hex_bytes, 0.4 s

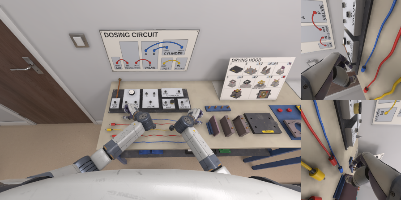R 310 709 346, 76 64 -5, 7 0 100, 13, tips 15 27 124, 16 67 125, 6 43 74, -10 40 66, -21 39 59. L -160 699 379, -78 63 5, -7 0 -100, 14, tips 15 -27 124, 15 -67 126, 6 -43 75, -10 -40 66, -22 -39 60. Base. Head 0 55. Camera 755, 0 82 57, 100 0 0

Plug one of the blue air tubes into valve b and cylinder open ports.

9148048E1800800800DB3800800800800800800800800800800800800800800800964806921800800800D98800800800800800800800800800800800800800800800800800800800800
